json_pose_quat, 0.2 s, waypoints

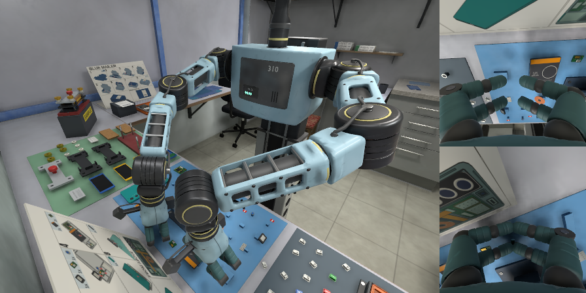R 581 -17 2, 10 -4 -99, -38 -93 0, 0, tips 19 -6 109, 19 7 109, -19 7 110, -19 -7 110. L 546 172 52, -14 1 -99, -6 -100 0, 16, tips 19 16 109, 19 -16 109, -19 -15 109, -19 16 109. Base. Camera 725 354 506, -64 -57 -52, -67 74 0
{"right": {"position": [0.581, -0.017, 0.002], "rotation": [0.009, 0.980, -0.193, 0.051], "gripper": 0.000, "thumb": [0.019, -0.006, 0.109], "index": [0.019, 0.007, 0.109], "middle": [-0.019, 0.007, 0.110], "ring": [-0.019, -0.007, 0.110]}, "left": {"position": [0.546, 0.172, 0.052], "rotation": [0.004, -0.997, 0.030, 0.071], "gripper": 0.016, "thumb": [0.019, 0.016, 0.109], "index": [0.019, -0.016, 0.109], "middle": [-0.019, -0.015, 0.109], "ring": [-0.019, 0.016, 0.109]}, "base": [0.000, 0.000, 0.000]}

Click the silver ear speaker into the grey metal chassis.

{"right": {"position": [0.560, -0.021, 0.042], "rotation": [0.017, 0.941, -0.335, 0.049], "thumb": [0.019, -0.004, 0.109], "index": [0.019, 0.004, 0.107], "middle": [-0.019, 0.004, 0.108], "ring": [-0.019, -0.004, 0.108]}, "left": {"position": [0.547, 0.173, 0.052], "rotation": [0.002, -0.997, 0.027, 0.070], "index": [0.019, -0.016, 0.108], "middle": [-0.019, -0.016, 0.109]}}
